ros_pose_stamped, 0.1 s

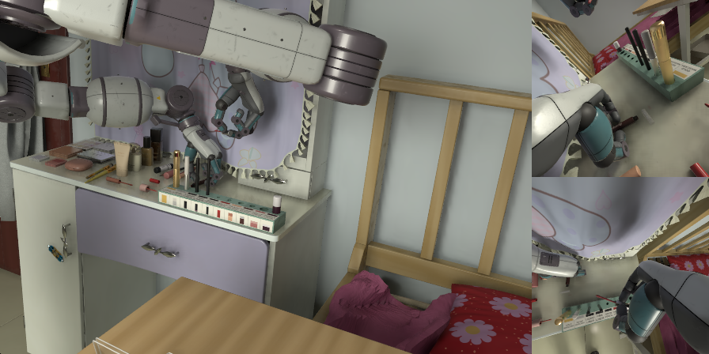R 646 -145 199, -39 29 -88, 72 -49 -48, 0, tips 24 44 133, 27 70 135, 9 56 78. L 761 6 -1, 0 0 -100, -2 100 0, 9, tips 24 -37 133, 26 -79 135, 8 -54 93. Base. Camera -440 -879 551, 82 46 -33, 51 -86 8
right_pose: {position: {x: 0.6456, y: -0.1448, z: 0.1989}, orientation: {x: -0.858, y: -0.450, z: 0.108, w: 0.223}}
right_gripper: {position: 0.0000}
right_thumb: {thumb_x: 0.0243, thumb_y: 0.0435, thumb_z: 0.1328}
right_index: {index_x: 0.0272, index_y: 0.0697, index_z: 0.1351}
right_middle: {middle_x: 0.0087, middle_y: 0.0558, middle_z: 0.0784}
left_pose: {position: {x: 0.7610, y: 0.0056, z: -0.0006}, orientation: {x: -0.012, y: 1.000, z: 0.001, w: 0.001}}
left_gripper: {position: 0.0091}
left_thumb: {thumb_x: 0.0241, thumb_y: -0.0371, thumb_z: 0.1332}
left_index: {index_x: 0.0263, index_y: -0.0789, index_z: 0.1349}
left_middle: {middle_x: 0.0083, middle_y: -0.0543, middle_z: 0.0929}
base: {forward: 0.0000, left: 0.0000, turn_left: 0.000}

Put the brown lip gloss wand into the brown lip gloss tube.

right_pose: {position: {x: 0.6457, y: -0.1448, z: 0.1988}, orientation: {x: -0.858, y: -0.450, z: 0.108, w: 0.223}}
right_thumb: {thumb_x: 0.0265, thumb_y: 0.0515, thumb_z: 0.1295}
right_index: {index_x: 0.0285, index_y: 0.0629, index_z: 0.1312}
right_middle: {middle_x: 0.0087, middle_y: 0.0555, middle_z: 0.0781}
left_pose: {position: {x: 0.7610, y: 0.0061, z: -0.0010}, orientation: {x: -0.012, y: 1.000, z: 0.001, w: 0.001}}
left_gripper: {position: 0.0059}
left_thumb: {thumb_x: 0.0241, thumb_y: -0.0406, thumb_z: 0.1332}
left_index: {index_x: 0.0262, index_y: -0.0759, index_z: 0.1349}
left_middle: {middle_x: 0.0081, middle_y: -0.0544, middle_z: 0.0925}
base: {forward: 0.0001, left: 0.0000, turn_left: 0.000}
